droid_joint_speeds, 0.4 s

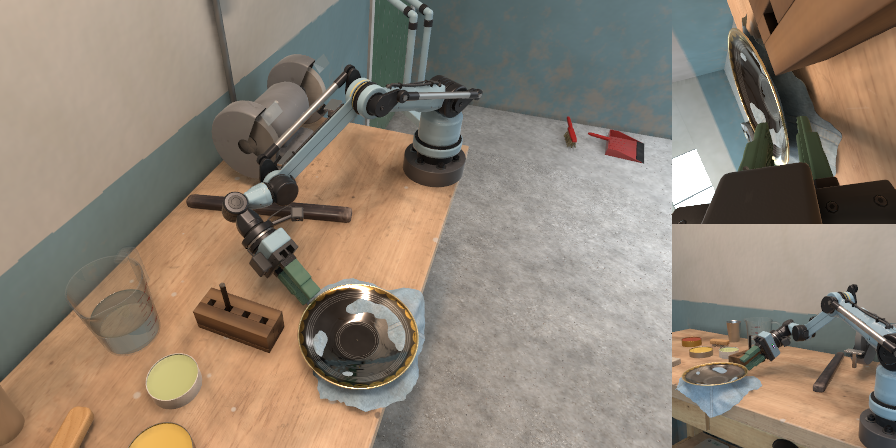R joints -13 74 120 61 100 -6, 463 295 51, -37 79 -48, 21 -44 -88, 27. Camera 616 798 713, -28 -67 -68, -92 39 -1

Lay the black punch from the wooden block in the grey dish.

[0.10, -0.39, -0.38, -0.22, -0.06, -0.14, 0.58]
